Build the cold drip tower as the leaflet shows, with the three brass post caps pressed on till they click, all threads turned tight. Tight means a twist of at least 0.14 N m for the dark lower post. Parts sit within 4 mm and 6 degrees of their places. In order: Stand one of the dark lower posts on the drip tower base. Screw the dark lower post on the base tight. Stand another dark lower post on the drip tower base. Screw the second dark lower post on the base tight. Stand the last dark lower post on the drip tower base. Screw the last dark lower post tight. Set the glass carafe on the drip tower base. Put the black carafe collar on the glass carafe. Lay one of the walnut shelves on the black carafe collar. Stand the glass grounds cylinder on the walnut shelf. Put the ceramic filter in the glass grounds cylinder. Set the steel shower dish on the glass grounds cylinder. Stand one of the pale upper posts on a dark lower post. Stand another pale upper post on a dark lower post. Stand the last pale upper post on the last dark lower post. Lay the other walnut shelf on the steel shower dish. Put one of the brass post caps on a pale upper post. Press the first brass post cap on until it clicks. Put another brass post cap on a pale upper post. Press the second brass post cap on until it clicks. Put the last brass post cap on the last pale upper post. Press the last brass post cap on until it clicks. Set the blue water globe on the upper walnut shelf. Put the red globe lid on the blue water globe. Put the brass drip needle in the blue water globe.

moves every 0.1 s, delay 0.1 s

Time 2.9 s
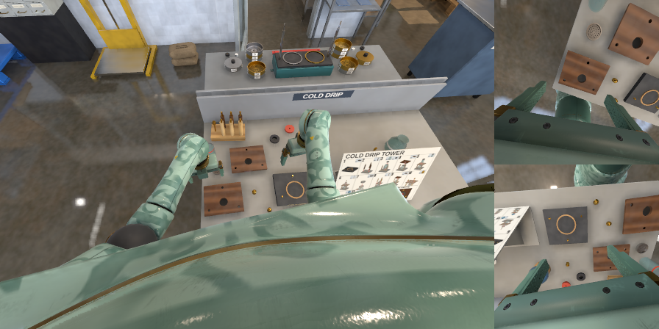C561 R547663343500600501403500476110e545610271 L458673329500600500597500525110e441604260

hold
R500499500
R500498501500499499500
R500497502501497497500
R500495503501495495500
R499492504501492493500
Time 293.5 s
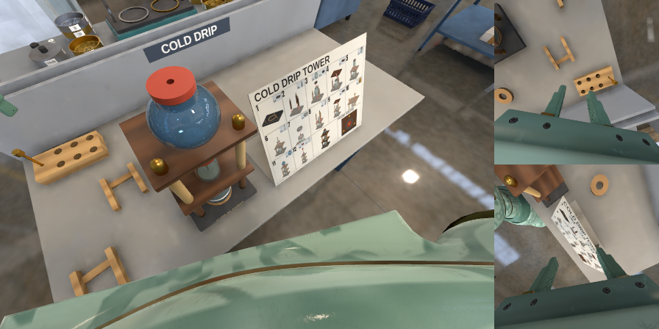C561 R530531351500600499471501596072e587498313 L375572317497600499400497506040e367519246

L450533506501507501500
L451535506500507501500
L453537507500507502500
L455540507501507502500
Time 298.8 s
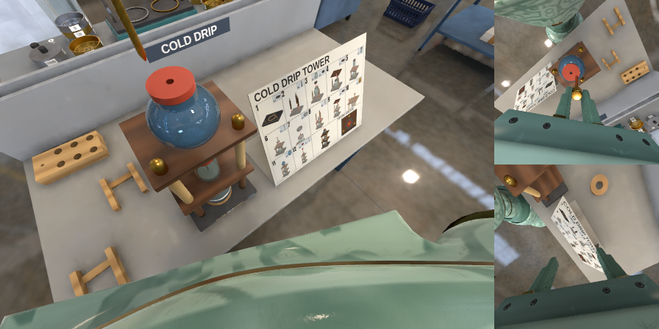C561 R529531351500600499471501596072e587498313 L473508302499600501403499525018e414479270

L506507499
hold
hold
hold
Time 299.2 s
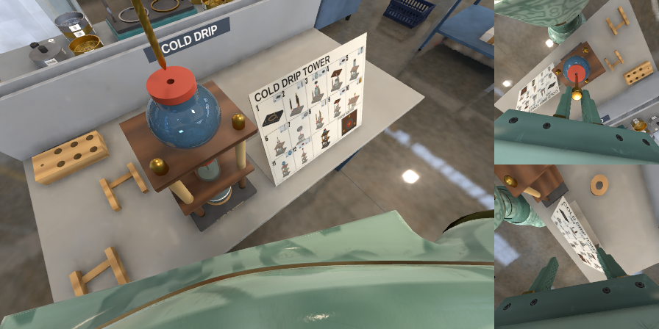C561 R529531351500600499471501596072e587498313 L475510302500600501403500525018e414480271

L500500499
L500502499499500500500
L500503499
L500504500
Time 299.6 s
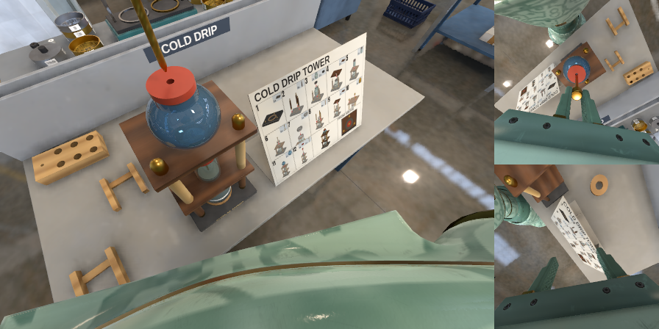C561 R529531351500600499471501596072e587498313 L475511302500600500403500525018e414481272

L500504500
L500503499499500499500
L500503499
L500504499
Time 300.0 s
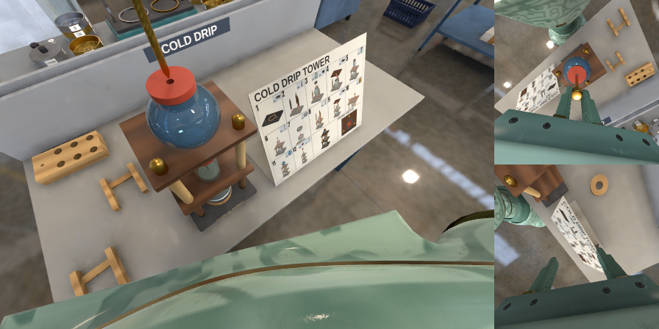C561 R529531351500600499471501596072e587498313 L475513302501600499403501525018e413482273

L500504499
L500504499
L500504500
L500504500
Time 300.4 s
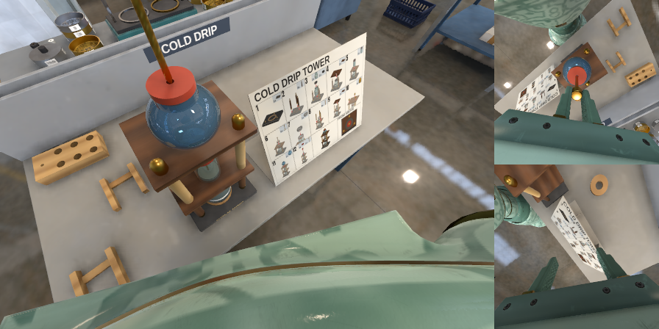C561 R529531351500600499471501596072e587498313 L475515302501600499403501525018e413484274

L500503499
hold
L500500499
hold
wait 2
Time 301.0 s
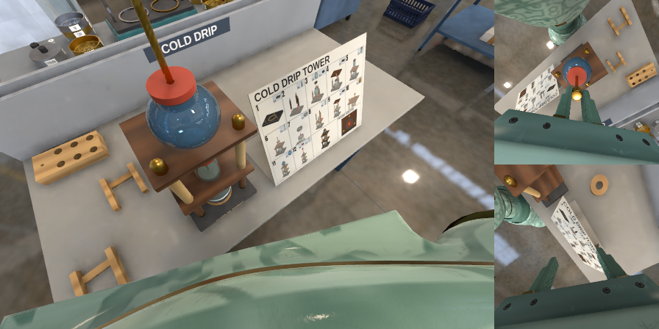C561 R529531351500600499471501596072e587498313 L475516302501600499403501525018e412484274

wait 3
L500508498
L500516498
L500520499
L501522499
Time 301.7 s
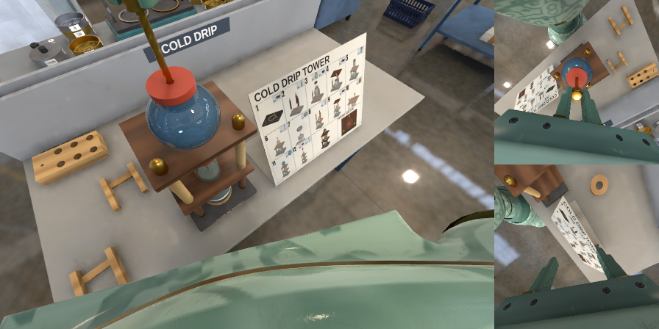C561 R529531351500600499471501596072e587498313 L475522302501600500403501525018e410488276

L501523499
L500522499
L500522499
L500522499
